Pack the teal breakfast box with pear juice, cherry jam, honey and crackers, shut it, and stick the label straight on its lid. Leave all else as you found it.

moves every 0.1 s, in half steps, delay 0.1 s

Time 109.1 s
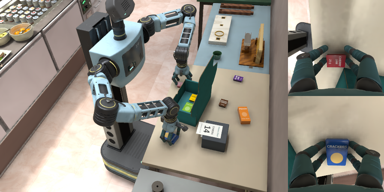C544 R507780462500600500442500418055t519467631i519538631m481537631r481467631e442696434 L531779563502600507597500476038t519527631i519473630m481468631r481532631e546706632

R506432515502516499500t500503500r500505499 L505448502
R512406532504534500500 L513424506497500499500
R521392552506554500500 L523404504495502498500
R529388568507570502500r500504500e531448520 L532390494493506498500
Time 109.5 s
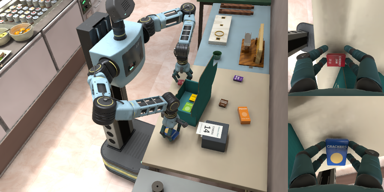C544 R508771464500600501436501423052t519469631i519537631m481536631r481467631e441693434 L533772563502600506597500476038t519527631i519473630m481468631r481532631e545704634

R534402581507580502500 L534396465493510498500
R540424590503584503500 L530412428496516500500
R543450593501586504500 L522442397499520498500e536462395
R546470596498586505500 L516470376502524499500e537468369
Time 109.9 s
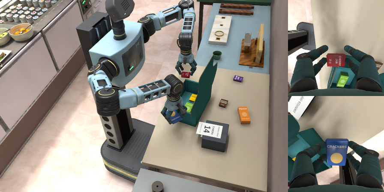C544 R514755477501600504410503457052t519469631i519537631m481535631r481467631e448685438 L538755559503600502596498472038t519527631i519473630m481468631r481532631e545698633

R548488595495588504500 L513500370504524499500
R548502595493588503500 L516528376504524499500
R548522584494586502500 L520554398504520499500
R549550569496582501500e578502562 L525576432502516499500
